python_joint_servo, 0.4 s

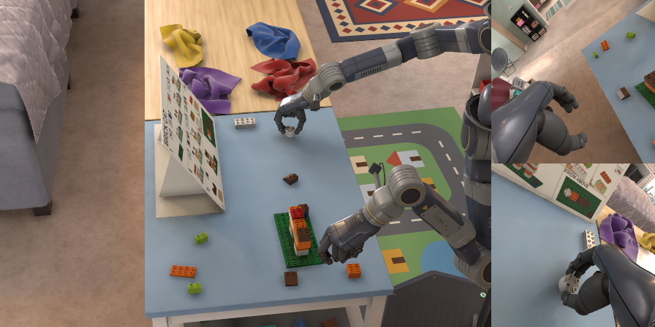R joints 38 57 -92 64 38 -43 40, 619 -180 794, 0 0 -100, 100 7 0, 25, tips 16 26 124, 24 66 125, 6 66 125, -10 40 62, -21 40 56. L joints 106 22 -68 131 22 -99 8, 328 415 963, 1 0 -100, -86 -50 0, 43, tips 15 -18 124, 23 -75 125, 7 -76 125, -10 -41 66, -21 -39 60. Torso joints 604. Base. Camera 182 1436 2138, 26 -70 -66, -94 -33 -1
right.servo_j([0.658, 1.003, -1.606, 1.124, 0.662, -0.758, 0.696])
right.gripper.move(0.025)
right.move_thumb(0.016, 0.026, 0.124)
right.move_index(0.024, 0.066, 0.125)
right.move_middle(0.006, 0.066, 0.125)
right.move_ring(-0.010, 0.040, 0.062)
right.move_little(-0.021, 0.040, 0.056)
left.servo_j([1.856, 0.389, -1.178, 2.286, 0.388, -1.725, 0.147])
left.gripper.move(0.043)
left.move_thumb(0.015, -0.018, 0.124)
left.move_index(0.023, -0.075, 0.125)
left.move_middle(0.007, -0.076, 0.125)
left.move_ring(-0.010, -0.041, 0.066)
left.move_little(-0.021, -0.039, 0.060)
torso.move(0.604)
base.move(0.000, 0.000, 0.000)

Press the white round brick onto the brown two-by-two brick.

right.servo_j([0.644, 1.000, -1.593, 1.428, 0.482, -1.074, 1.023])
right.gripper.move(0.009)
right.move_thumb(0.018, 0.049, 0.117)
right.move_index(0.022, 0.056, 0.122)
right.move_middle(0.006, 0.054, 0.121)
right.move_ring(-0.010, 0.040, 0.058)
right.move_little(-0.021, 0.040, 0.053)
left.servo_j([1.849, 0.397, -1.172, 2.287, 0.394, -1.729, 0.154])
left.move_little(-0.021, -0.039, 0.059)
torso.move(0.602)
